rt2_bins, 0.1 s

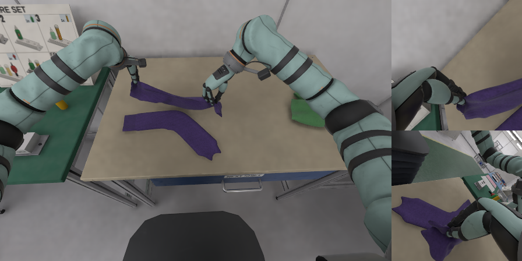R 491 -80 264, -1 0 -100, -26 97 0, 0, tips 12 30 106, 18 42 106, 5 42 106. L 606 183 264, 0 0 -100, -100 -7 0, 0, tips 11 -35 106, 18 -41 105, 4 -41 107. Base. Head -3 49. Camera 141 -4 629, 55 -3 -83, -5 -100 1

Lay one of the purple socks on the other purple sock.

0 126 128 123 128 128 128 255 128 128 128 128 128 128 128 128 128 127 128 123 128 128 128 255 128 128 128 128 128 128 128 128 128 128 128 128 128 128
